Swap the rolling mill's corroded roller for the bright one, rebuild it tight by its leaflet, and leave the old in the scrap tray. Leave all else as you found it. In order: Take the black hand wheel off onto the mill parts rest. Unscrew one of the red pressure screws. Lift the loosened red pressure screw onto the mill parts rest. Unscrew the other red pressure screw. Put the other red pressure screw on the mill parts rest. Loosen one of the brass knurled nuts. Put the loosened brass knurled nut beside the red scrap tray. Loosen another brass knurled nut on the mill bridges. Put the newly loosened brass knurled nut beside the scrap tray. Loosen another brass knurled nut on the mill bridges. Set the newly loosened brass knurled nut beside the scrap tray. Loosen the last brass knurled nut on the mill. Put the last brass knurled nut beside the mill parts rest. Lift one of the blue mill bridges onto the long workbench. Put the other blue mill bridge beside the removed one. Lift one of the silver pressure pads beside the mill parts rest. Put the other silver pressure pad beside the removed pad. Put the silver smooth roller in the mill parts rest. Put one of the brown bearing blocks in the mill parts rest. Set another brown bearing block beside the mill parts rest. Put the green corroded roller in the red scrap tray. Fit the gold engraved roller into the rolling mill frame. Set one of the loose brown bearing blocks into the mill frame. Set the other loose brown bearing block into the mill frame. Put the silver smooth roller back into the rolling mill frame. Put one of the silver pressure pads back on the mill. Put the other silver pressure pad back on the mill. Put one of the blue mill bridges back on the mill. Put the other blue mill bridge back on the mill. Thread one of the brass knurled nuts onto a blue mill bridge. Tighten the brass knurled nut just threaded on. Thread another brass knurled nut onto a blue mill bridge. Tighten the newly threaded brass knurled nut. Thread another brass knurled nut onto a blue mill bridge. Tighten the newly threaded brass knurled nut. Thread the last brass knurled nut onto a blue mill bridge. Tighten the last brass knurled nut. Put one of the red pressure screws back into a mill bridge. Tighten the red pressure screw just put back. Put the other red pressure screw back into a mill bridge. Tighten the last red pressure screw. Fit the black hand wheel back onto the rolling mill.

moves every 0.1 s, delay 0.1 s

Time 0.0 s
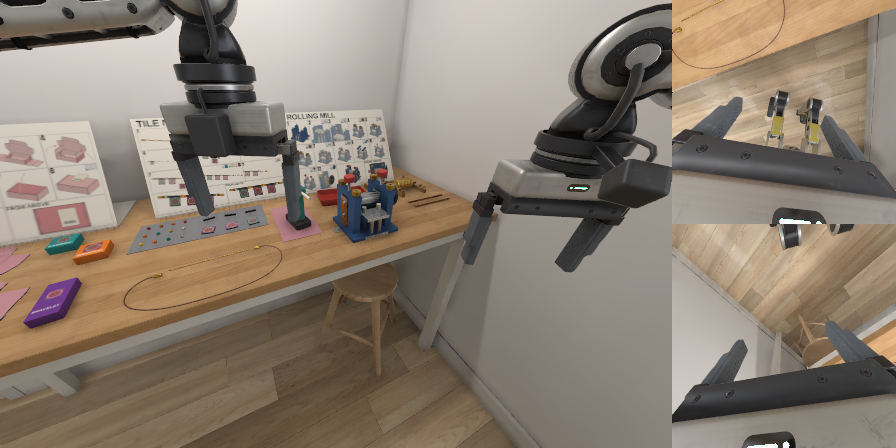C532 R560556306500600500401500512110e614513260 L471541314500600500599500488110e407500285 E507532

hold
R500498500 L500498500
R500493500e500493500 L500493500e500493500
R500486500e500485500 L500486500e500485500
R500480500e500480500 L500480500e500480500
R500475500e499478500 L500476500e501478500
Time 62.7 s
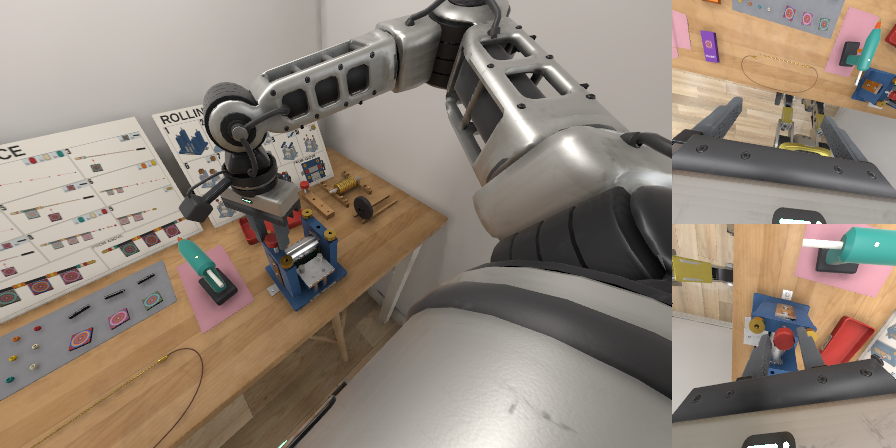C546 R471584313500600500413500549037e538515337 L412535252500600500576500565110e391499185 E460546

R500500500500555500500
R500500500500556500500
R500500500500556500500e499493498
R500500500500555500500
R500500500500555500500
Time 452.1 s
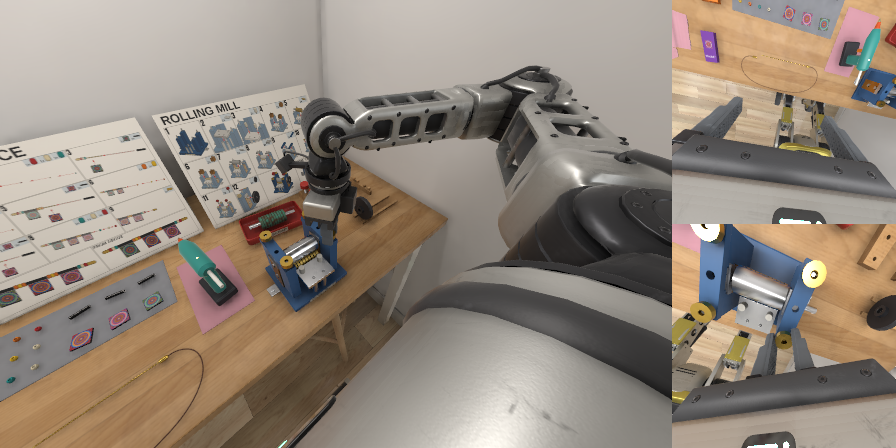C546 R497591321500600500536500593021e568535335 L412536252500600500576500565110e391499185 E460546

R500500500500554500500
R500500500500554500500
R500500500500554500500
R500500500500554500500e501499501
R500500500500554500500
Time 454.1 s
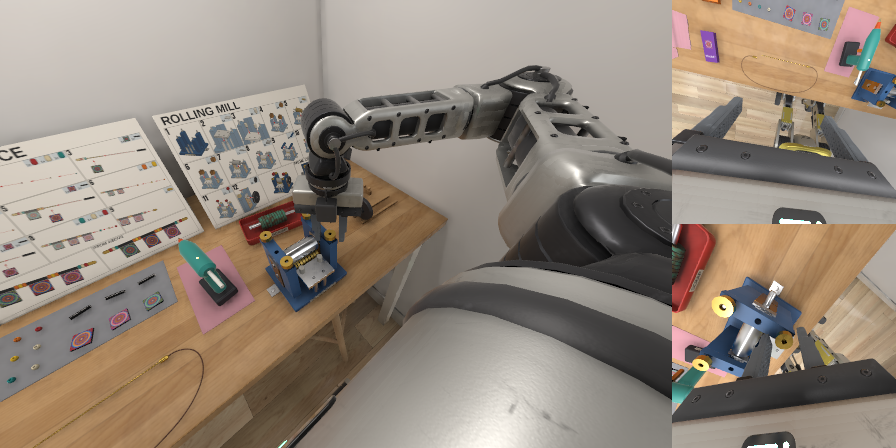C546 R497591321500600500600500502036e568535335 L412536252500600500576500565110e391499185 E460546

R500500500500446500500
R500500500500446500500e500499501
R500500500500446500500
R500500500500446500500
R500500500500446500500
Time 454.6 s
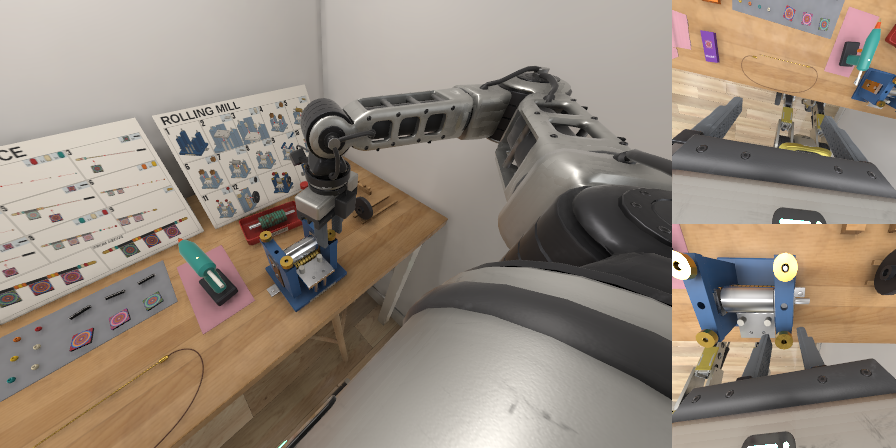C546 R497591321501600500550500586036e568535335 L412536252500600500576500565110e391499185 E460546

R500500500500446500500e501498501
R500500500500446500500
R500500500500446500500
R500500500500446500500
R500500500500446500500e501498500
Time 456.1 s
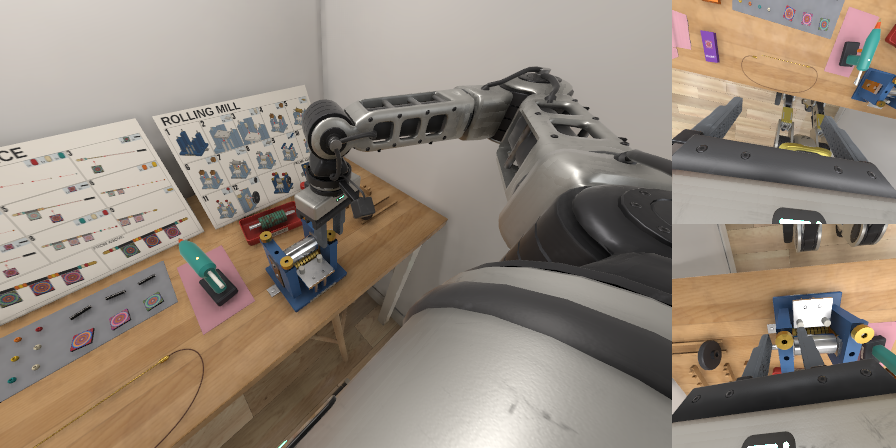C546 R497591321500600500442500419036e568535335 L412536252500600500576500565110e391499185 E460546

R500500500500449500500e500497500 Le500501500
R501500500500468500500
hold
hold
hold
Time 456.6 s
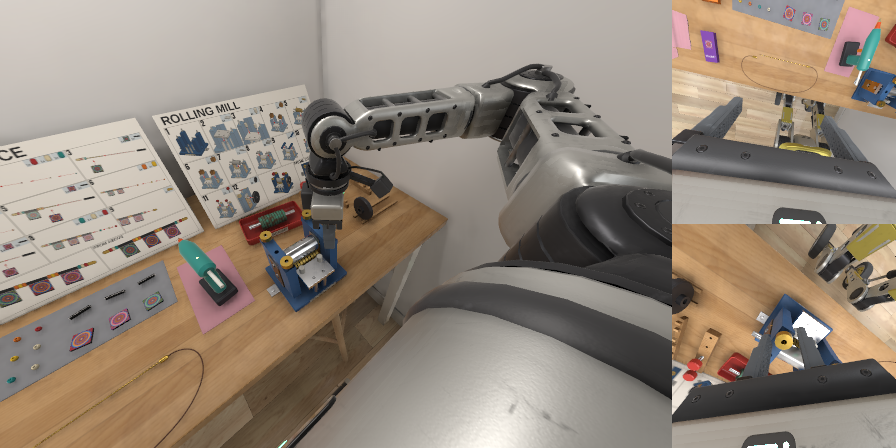C546 R497591321500600500496500400036e568534335 L412536252500600500576500565110e391499185 E460546

R500500500500523500464
R500500500500545500500
R500500500500553500500
R500500500500554500500
R500500500500554500500e500499501
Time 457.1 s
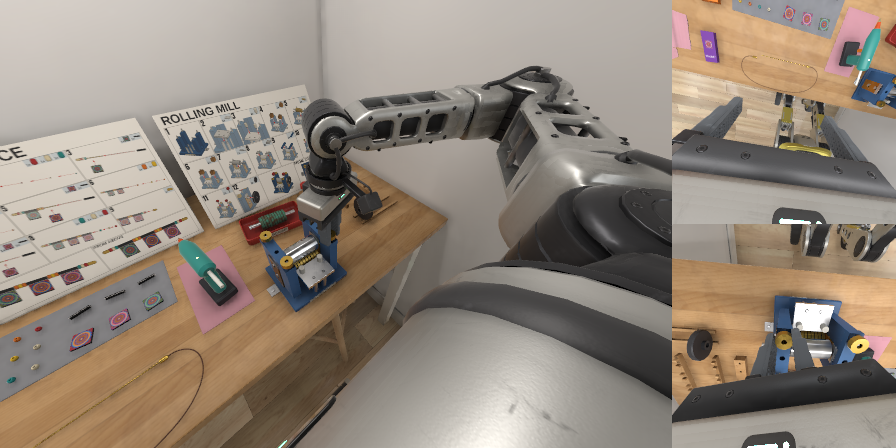C546 R497591321500600500438500422022e568535335 L412536252500600500576500565110e391499185 E460546

R500500500500554500500
R500500500500554500500
R500500500500554500500
R500500500500554500500e499498501
R500500500500554500500
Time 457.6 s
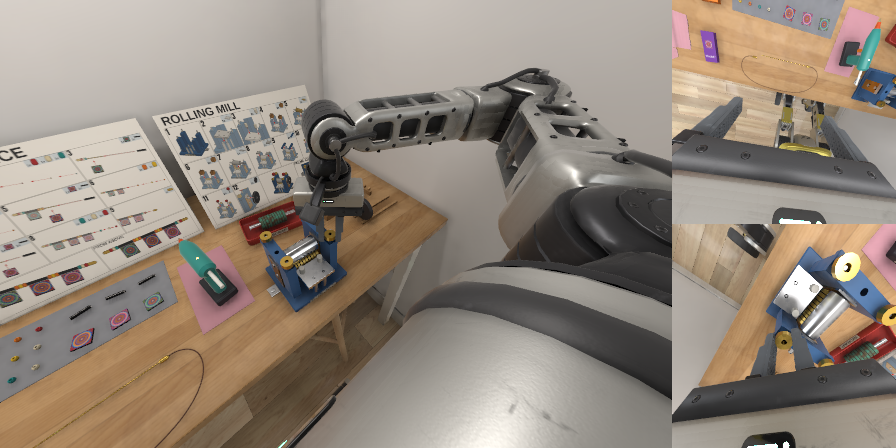C546 R497591321500600500401500511022e568535335 L412536252500600500576500565110e391499185 E460546

R500500500500554500500
R500500500500554500500
R500500500500554500500
R500500500500554500500e500497500 Le501500500
R500500500500554500500
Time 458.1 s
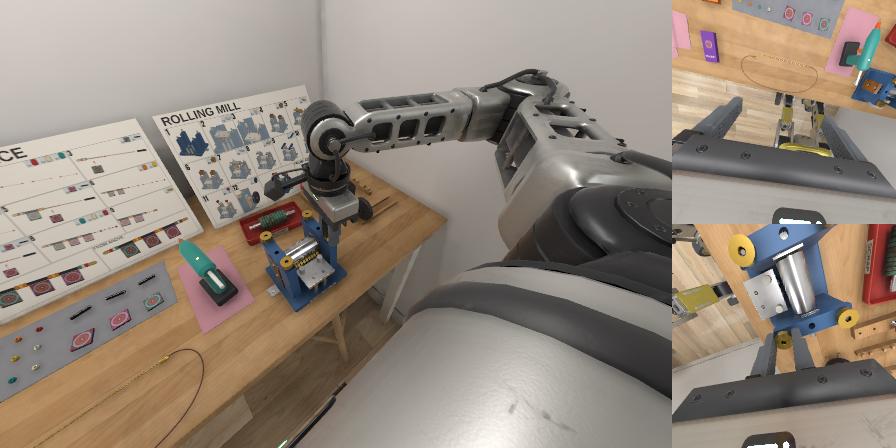C546 R497591321500600500457500590022e568535335 L412536252500600500576500565110e391499185 E460546

R500500500500554500500
R500500500500554500500
R500500500500554500500
R500500500500554500500e501499501
R500500500500554500500
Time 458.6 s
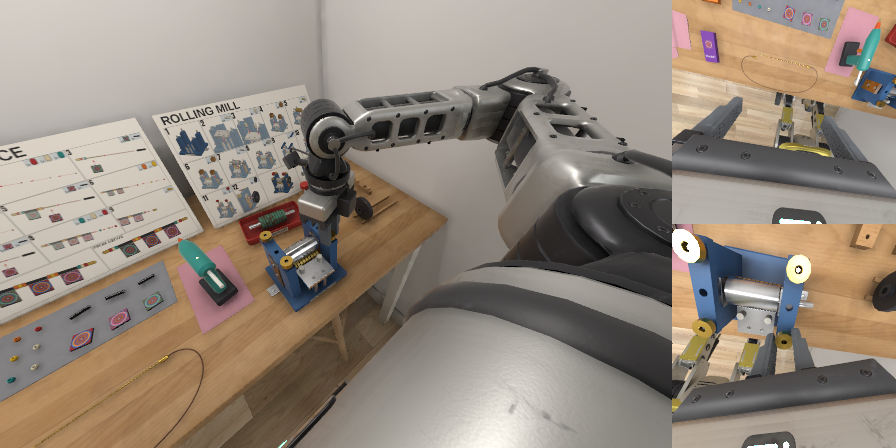C546 R497591321500600500554500584022e567535335 L412536252500600500576500565110e391498185 E460546

R500500500500554500500
R500500500500555500500
R500500500500555500500e501499501
R500500500500554500500
R500500500500554500500
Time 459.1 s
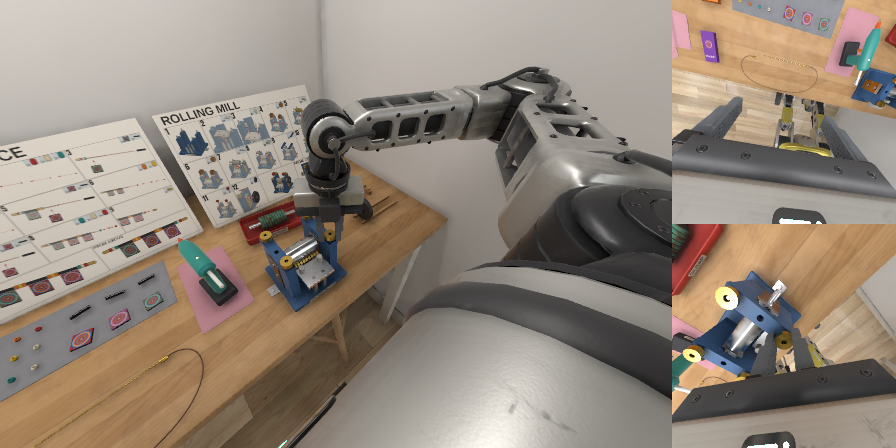C546 R497591321500600500600500497022e568535335 L412536252500600500576500565110e391498185 E460546

R500500500500554500500
R500500500500554500500e501498501
R500500500500550500500
R500500500500531500500
R500500500500511500500
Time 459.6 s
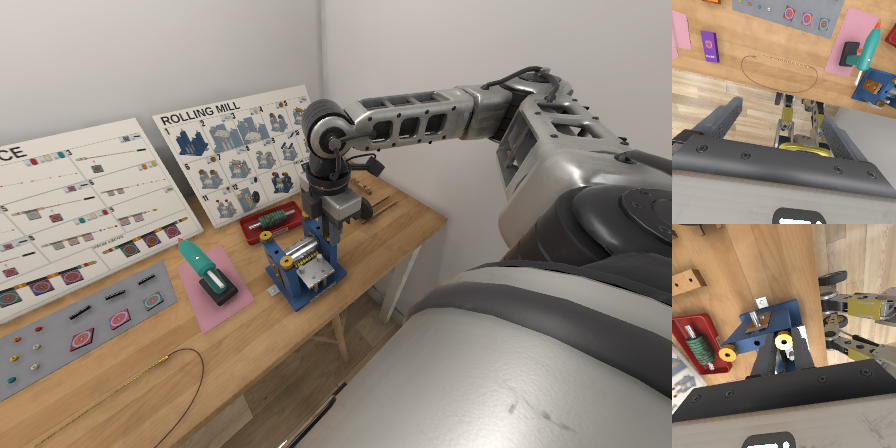C546 R497591321500600500556500417022e568535335 L412536252500600500576500565110e391498185 E460546

hold
hold
R500500500500478500514
R500500500500455500500
R500500500500446500500
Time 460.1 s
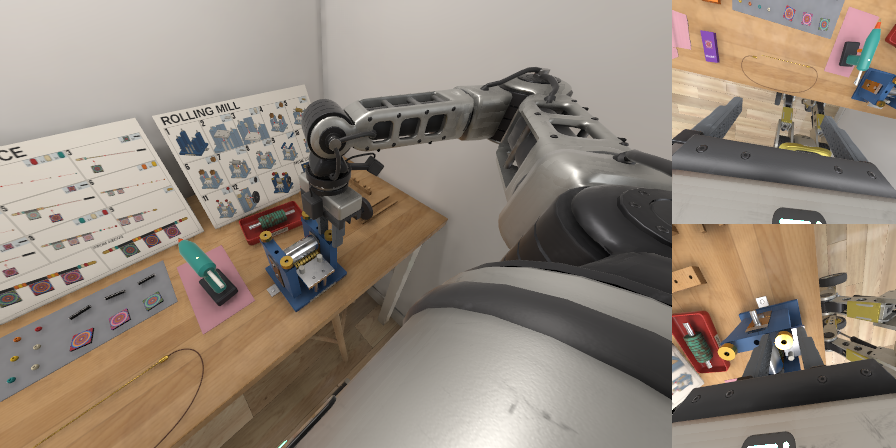C546 R497591321500600499570500429036e568535335 L412536252500600500576500565110e391498185 E460546

R500500500500446500500e500498501
R500500500500446500500
R500500500500446500500
R500500500500446500500
R500500500500446501500e500498500
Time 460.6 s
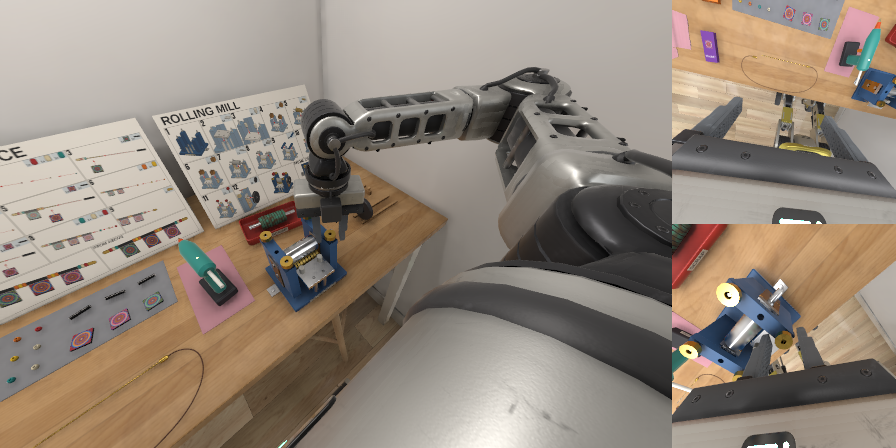C546 R497591321501600500597500522036e568535335 L412536252500600500576500565110e391498185 E460546

R500500500500446500500
R500500500500446500500
R500500500500446500500
R500500500500446500500
R500500500500446500500e500497500 Le500501500
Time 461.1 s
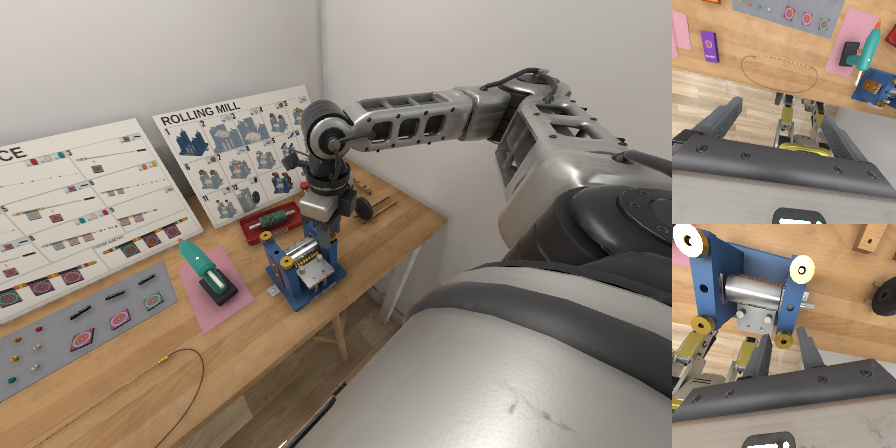C546 R497591321500600500532500595036e568535335 L412536252500600500576500565110e391498185 E460546

R500500500500446500500
R500500500500446501500
R500500500500446500500
R500500500500446500500
R500500500500446500500
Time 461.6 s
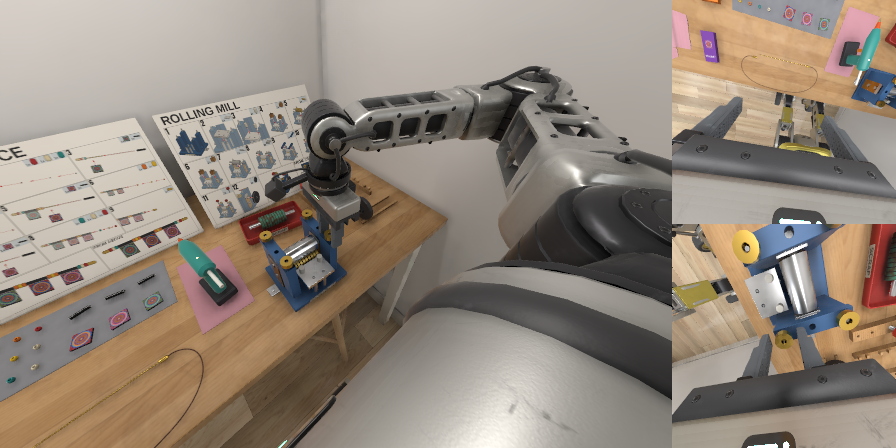C546 R497591321500600500436500577036e568535335 L412536252500600500576500565110e391498185 E460546

R500500500500447500500e500498501
R500500500500447500500
R500500500500446500500
R500500500500446500500
R500500500500446500500e499498501
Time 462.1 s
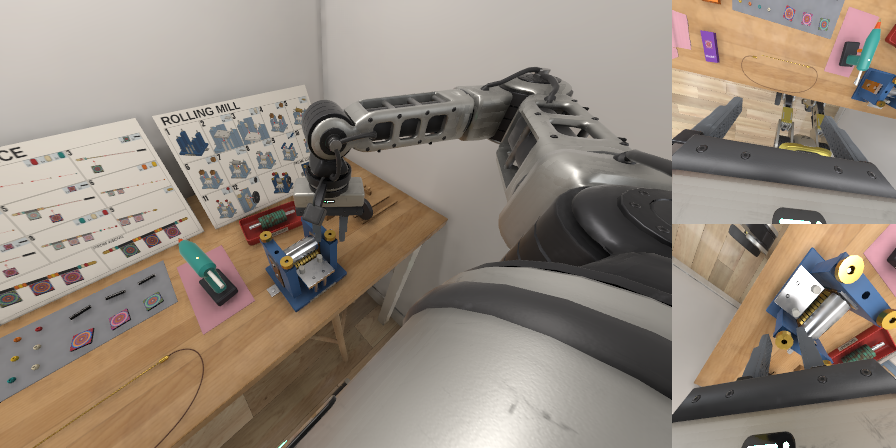C546 R497591321500600500401500487036e568535335 L412536252500600500576500565110e391498185 E460546

R500500500500446500500
R500500500500446500500
R500500500500446500500
R500500500501446500500
R500500500501450500500e499498501
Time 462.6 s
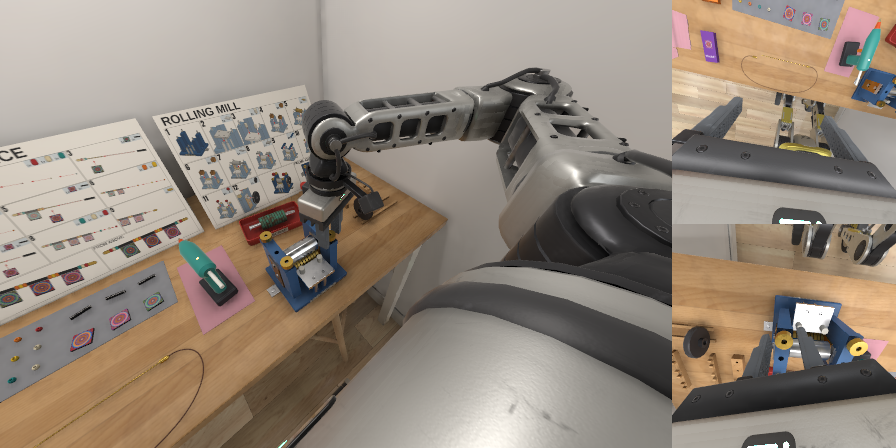C546 R497592321500600500459500409036e568535335 L412536252500600500576500565110e391499185 E460546

R500500500500469500500
R500500500500489500500
hold
hold
R500500500500522500464
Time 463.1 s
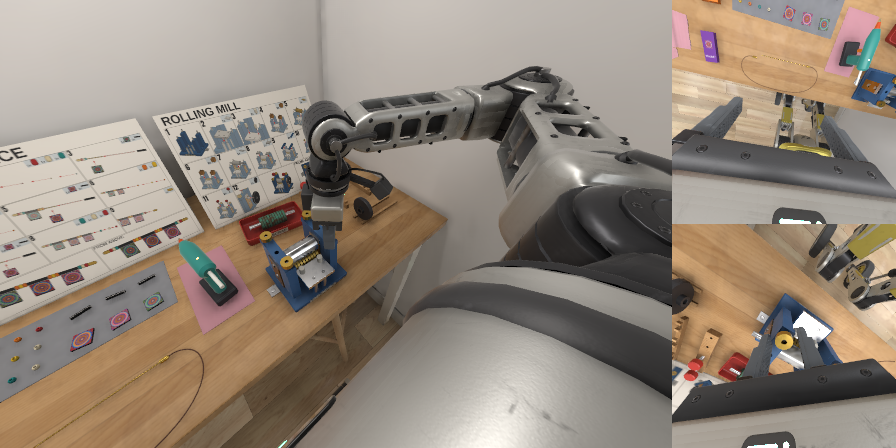C546 R497592321500600500496500400036e568535335 L412536252500600500576500565110e391499185 E460546

R500500500500545500500
R500500500500554500500
R500500500500554500500e499498501
R500500500500554500500 Le499503501
R500500500500554500500
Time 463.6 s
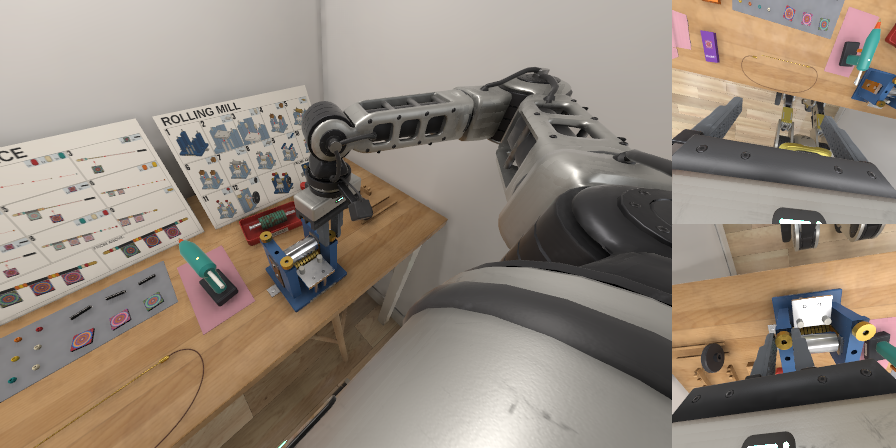C546 R497592321500600500423500436022e568535335 L412536252500600500576500565110e391499185 E460546

R500500500500554500500
R500500500500554501500e501499501
R500500500500554501500
R500500500500554501500
R500500500500554501500
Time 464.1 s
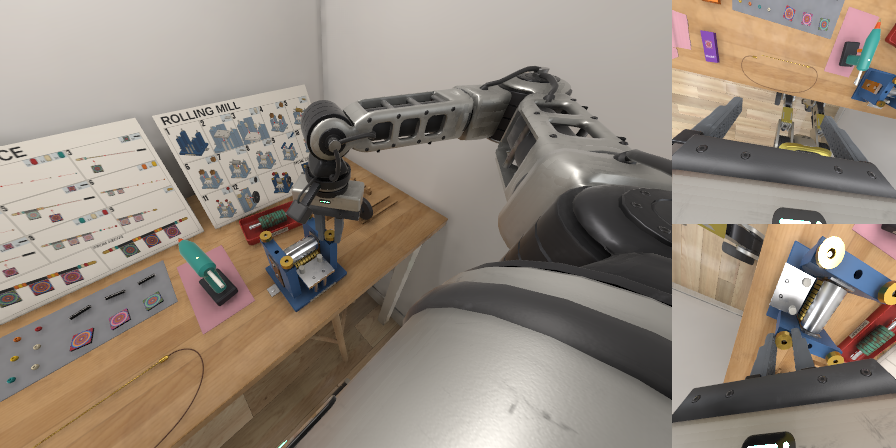C546 R497591321500600500405500532022e568535335 L412536252500600500576500565110e391499185 E460546

R500500500500554501500e500498500
R500499500500554501500
R500499500500554500500
R500499500500554500500
R500499500500554500500e501498500 Le501500500
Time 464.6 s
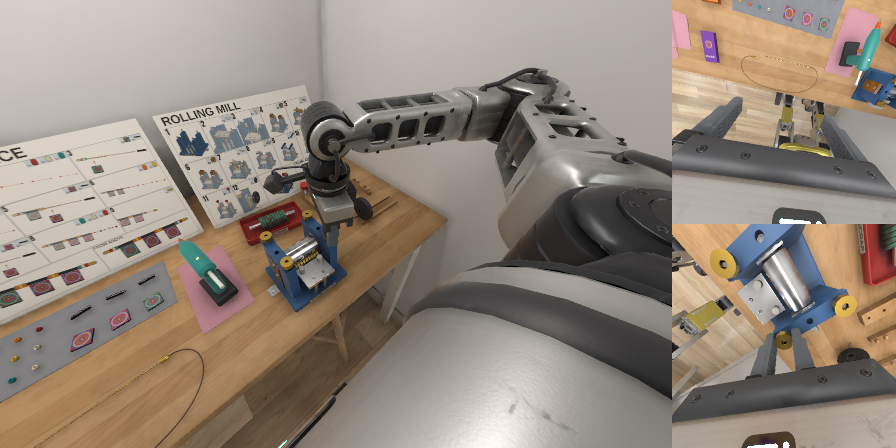C546 R497592321500600500477500597022e568535335 L412536252500600500576500565110e391499185 E460546

R501499500500554500500
R501499500500554500500
R500499500500554500500
R500499500500554500500
R500499500500554500500e501498501
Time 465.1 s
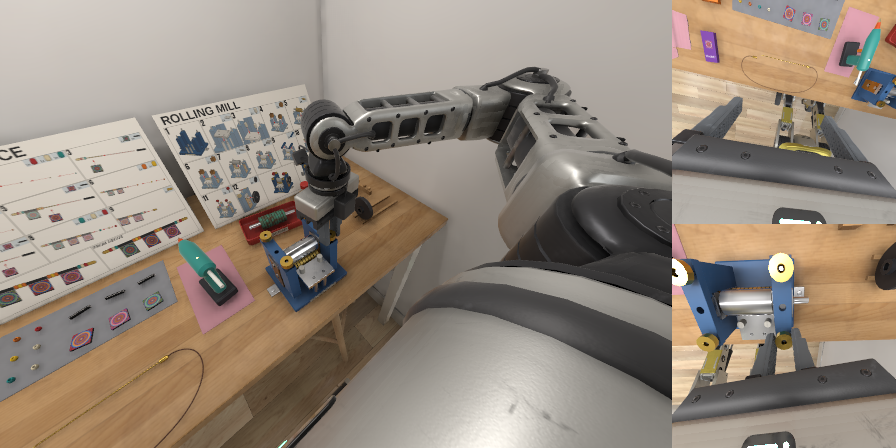C546 R497591321500600500570500571022e568535335 L412536252500600500576500565110e391499185 E460546

R500499500500554500500
R500499500500554500500
R500499500500554500500
R500499500500554500500e501498501
R500499500500554500500
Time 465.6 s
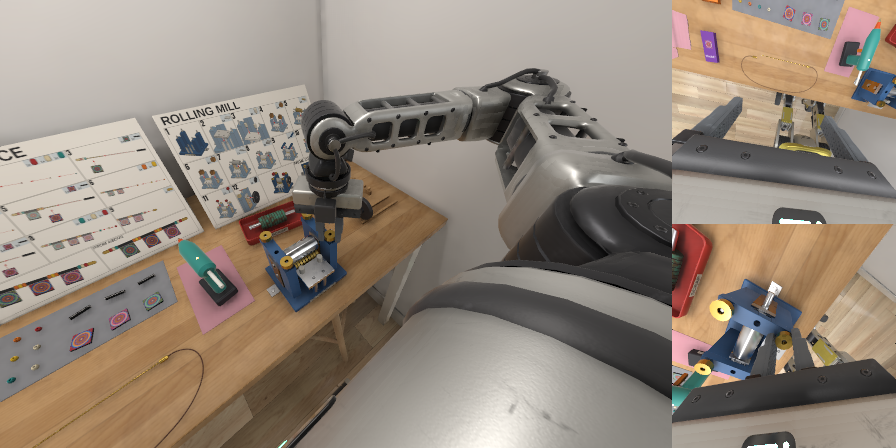C546 R497592321500600500597500478022e568535335 L412536252500600500576500565110e391499185 E460546

R500499500500554500500
R500499500500550500500
R500499500500531500500
R500499500500512500500
hold
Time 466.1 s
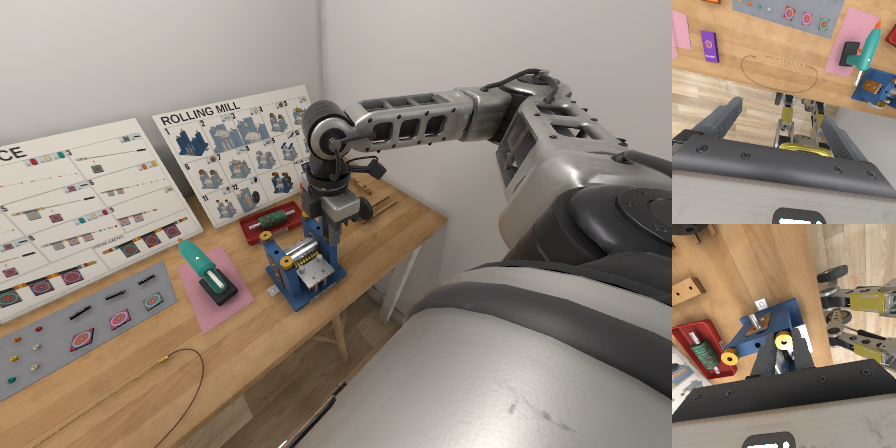C546 R497592321500600500553500415022e568535335 L412536252500600500576500565110e391499185 E460546

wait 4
R500498500
hold
hold
R500498500500477500514
R500498500500454500500e500497501
R500498500500446500500
R500500500500446500500
